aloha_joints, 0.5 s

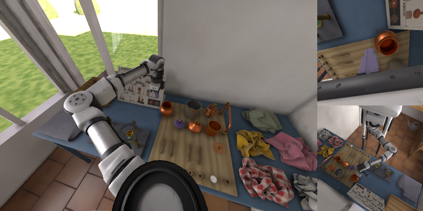R joints -52 95 85 98 -96 -94 58, 759 25 235, 0 0 -100, 97 -25 0, 0. Torso joints 670. Base. Camera 249 2 701, 68 2 -74, 3 -100 0
[-0.910, 1.662, 1.479, 1.715, -1.675, -1.648, 1.009, 0.00, 0.670, 0.000, 0.000, 0.000]

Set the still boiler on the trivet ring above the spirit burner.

[-0.757, 1.595, 1.560, 1.597, -1.597, -1.582, 0.981, 0.70, 0.671, 0.000, 0.000, 0.000]
